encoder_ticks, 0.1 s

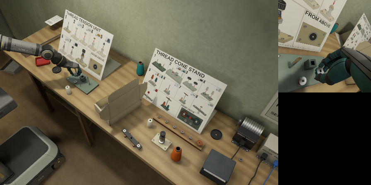R joints 26 23 -10 95 -7 26 17, 493 -304 94, 0 0 -100, 70 -71 0, 13, tips 12 24 105, 20 51 105, 5 50 105. Torso joints 470. Base. Camera -24 -1200 1108, 49 40 -78, 63 -78 0
2344,2313,1935,3129,1970,2344,2240,13,12,24,105,20,51,105,5,50,105,470,0,0,2048

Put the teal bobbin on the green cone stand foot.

2414,2362,1963,3122,2006,2293,2173,0,13,33,103,19,45,103,5,46,104,470,0,0,2048
